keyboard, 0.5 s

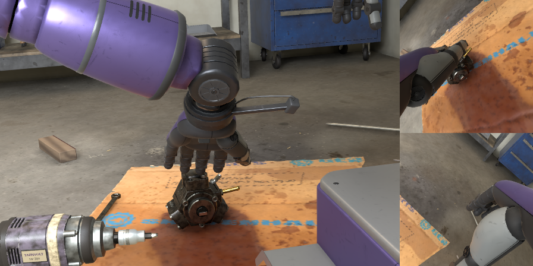R 395 140 1376, 0 100 0, -16 0 99, 168, tips 26 -19 216, 37 183 218, 7 183 219, -22 184 213, -49 181 180. L 5 468 975, -7 99 -7, 8 -7 -99, 52, tips 97 -182 130, 47 -251 169, 6 -268 179, -31 -253 170, -70 -215 149. Camera 598, -2 30 96, 100 6 0

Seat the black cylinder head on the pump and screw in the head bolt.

L> d15 s3 x1 middle 2 -1 -1
